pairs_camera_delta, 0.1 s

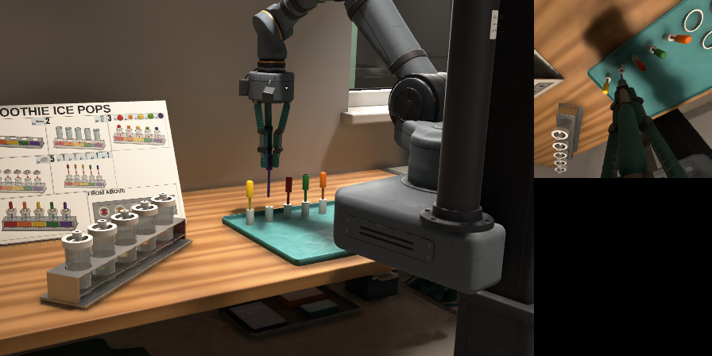R 5 -38 1476, -3 97 22, 77 -12 62, 13. Base. Camera 445, 2 -97 -23

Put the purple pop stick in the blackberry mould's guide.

position x=-14 y=-47 z=-32 rotation rx=-0.3 ry=+0.1 rz=-0.3 grip=-6 | base forward=+0 left=+0 turn_left=+0.0
